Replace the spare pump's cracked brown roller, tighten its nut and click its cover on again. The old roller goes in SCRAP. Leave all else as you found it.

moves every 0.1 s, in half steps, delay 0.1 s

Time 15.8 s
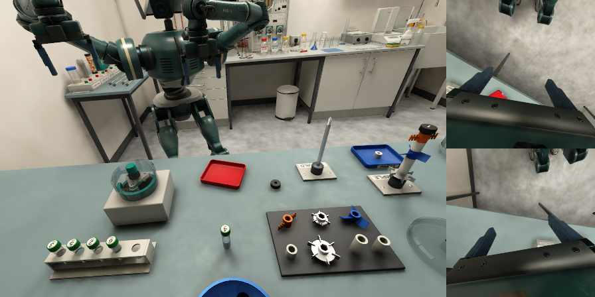C535 R383533411500600500591500542110e331497461 L478553436500600499591500542110e532509486

hold
B501499499
B504495495
B508489489
B512484484
B515480479
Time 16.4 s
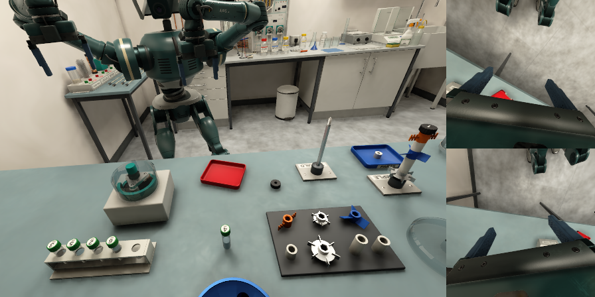C535 R379533409500600500592500540110e328497460 L474553431500600499592500540110e531509482

B518475475
B521471471
B523468468
B525466465
B526464463
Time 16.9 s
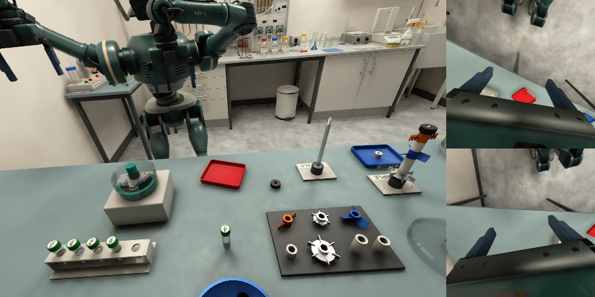C535 R357533399500600500596500529110e313497456 L454553411500600499595500530110e516509458

B526463462
B526463462
B526464463
B526464464
B524466466
